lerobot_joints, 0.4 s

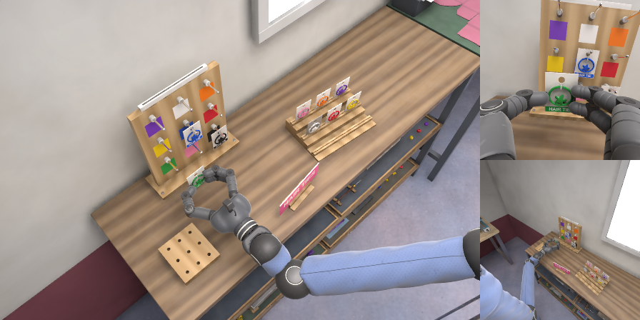R joints 4 5 -42 87 53 -3 94, 808 -48 121, 98 -19 1, -19 -98 4, 34, tips 0 -30 158, 15 26 160, -15 27 160. Torso joints 912. Base. Camera 340 300 1069, 37 -41 -83, -79 -61 -5
{"j1.pos": 4.2, "j2.pos": 5.1, "j3.pos": -42.4, "j4.pos": 86.8, "j5.pos": 52.6, "j6.pos": -2.5, "j7.pos": 94.4, "grip.pos": 22, "thumb_x.pos": 0.0, "thumb_y.pos": -29.8, "thumb_z.pos": 158.3, "index_x.pos": 15.2, "index_y.pos": 26.5, "index_z.pos": 160.4, "middle_x.pos": -15.2, "middle_y.pos": 26.6, "middle_z.pos": 160.0, "t1.pos": 912.4, "forward.pos": 0.0, "left.pos": 0.0, "turn_left.pos": 0.0}

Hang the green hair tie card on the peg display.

{"j1.pos": 7.6, "j2.pos": 2.4, "j3.pos": -40.7, "j4.pos": 77.5, "j5.pos": 50.0, "j6.pos": 0.2, "j7.pos": 100.5, "grip.pos": 20, "thumb_x.pos": 0.0, "thumb_y.pos": -27.9, "thumb_z.pos": 157.5, "index_x.pos": 15.2, "index_y.pos": 24.6, "index_z.pos": 159.9, "middle_x.pos": -15.2, "middle_y.pos": 25.4, "middle_z.pos": 159.7, "t1.pos": 912.4, "forward.pos": 0.0, "left.pos": 0.0, "turn_left.pos": 0.0}
